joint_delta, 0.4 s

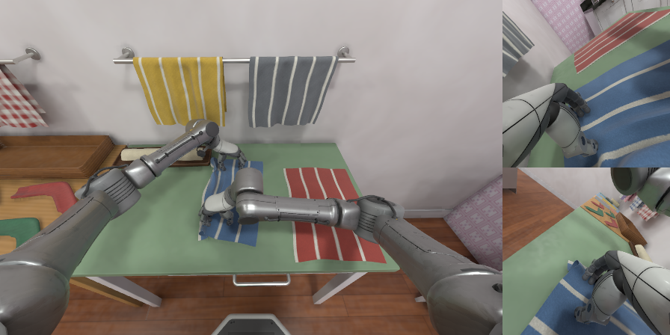R joints 47 23 -70 115 47 -63 8, 458 114 817, 0 -1 -100, 11 99 -1, 53, tips 13 16 134, 25 85 135, 7 85 135, -12 86 131. L joints 55 29 -46 71 83 -67 -46, 721 86 818, 0 0 -100, -14 99 0, 54, tips 13 -16 134, 25 -85 135, 7 -86 135, -11 -86 131. Torso joints 727. Base. Head 0 46. Camera 137 1 1426, 69 0 -72, 0 -100 0

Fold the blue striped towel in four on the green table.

R498500499496500504497501t500500500i500500500m500500500r500500500 L499494499486500504490501t500500500i500500500m500500500r500500500 B500500500
